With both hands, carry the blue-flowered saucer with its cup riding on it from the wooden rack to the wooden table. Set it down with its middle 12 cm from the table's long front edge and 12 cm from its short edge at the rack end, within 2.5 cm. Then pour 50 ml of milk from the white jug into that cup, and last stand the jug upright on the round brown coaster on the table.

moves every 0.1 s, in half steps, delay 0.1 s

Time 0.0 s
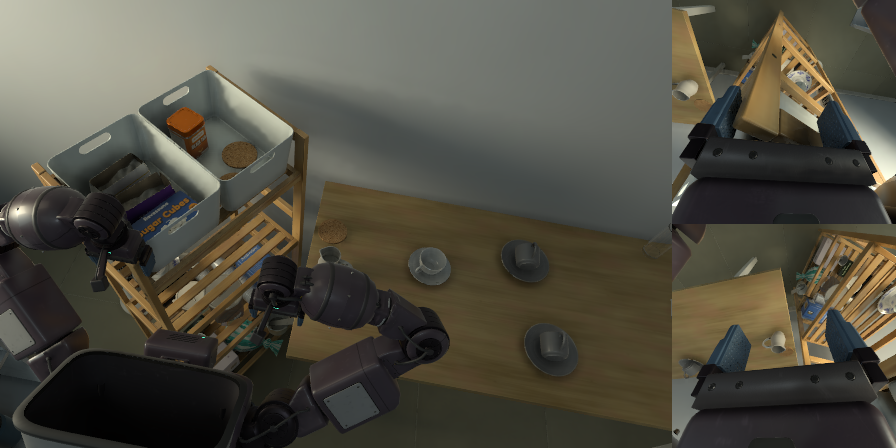C556 R491757358500600499401500516094e570742344 L409734374501600500401501516094e334731387

hold
R500496498 L500496498
R499486494502500500500e496500513 L499484494502500500500e501488494
R499472492e494494515 L499472490e498474484
R499462492502500500500e492482503 L498462488502500500500e494462473
R499454492502500500500e490476499 L498454488502500500500e496458472
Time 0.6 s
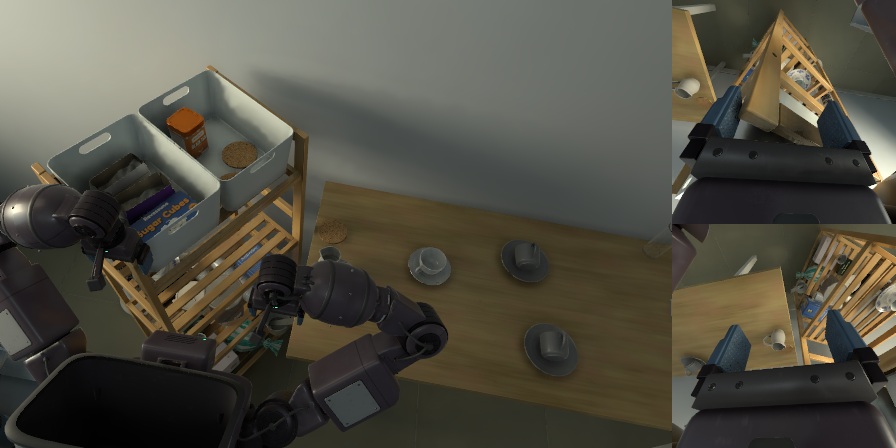C556 R491752357500600500401500516094e569741346 L408729373501600501401501516094e334728386

R499450496502500500500e488472500 L499448496502500500500e498454470
R500448500e487468492 L500448500e497450464
R499454496e490468487 L499454496e496454466
R500458498e492470485 L500460498e496458470
R500462502e492470483 L500462502e496458470
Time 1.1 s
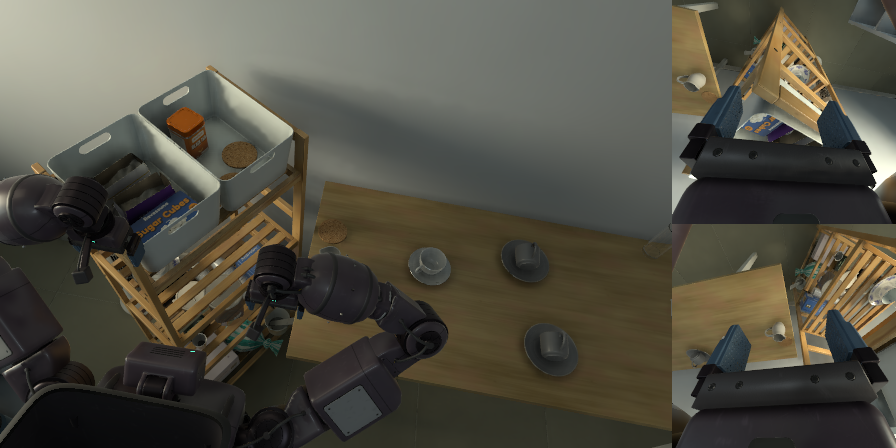C556 R490738355500600502401500516094e566733344 L408715371501600503401501516094e334715376

R500460502e491468481 L500460502e498458470
R500464500e491470481 L500462500e499462476
R500460500e491468481 L500460500e499460474
R501458504e493460475 L499458504e500456472
R500460502e492460473 L498462502e501460476
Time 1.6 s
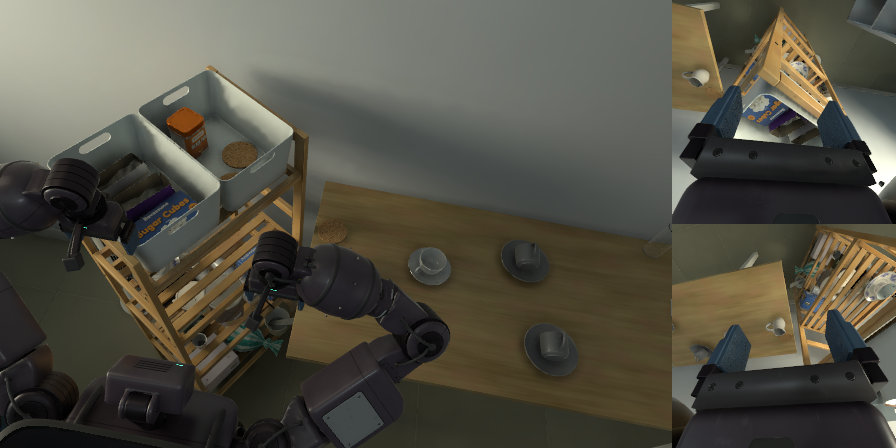C556 R490727355500600502401500516094e564725339 L408704371501600502401501516094e333703369

R500460502e492458473 L501460504e503458477
R503462504498500500500e493458475 L501460506e503458477
R503462504e493460479 L501464504498500500500e503460479
R501466504e493462481 L501466504e504464483
R501466506e494462483 L501466506e504462485
